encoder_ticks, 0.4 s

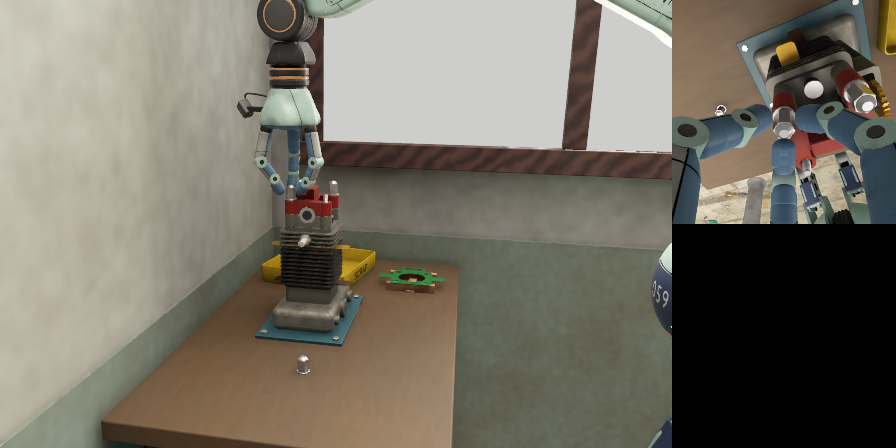R joints 13 47 62 1 65 138, 616 -148 234, -1 0 -100, -88 -48 1, 19, tips 0 -18 146, 15 9 146, -15 9 146. Torso joints 299. Base. Camera 520 792 411, 2 -97 -25, -100 -3 1
2199,2586,2757,2062,2784,3616,19,0,-18,146,15,9,146,-15,9,146,299,0,0,2048

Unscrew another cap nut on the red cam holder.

2199,2587,2756,2062,2784,3623,14,0,-13,146,11,7,146,-12,7,146,299,0,0,2048
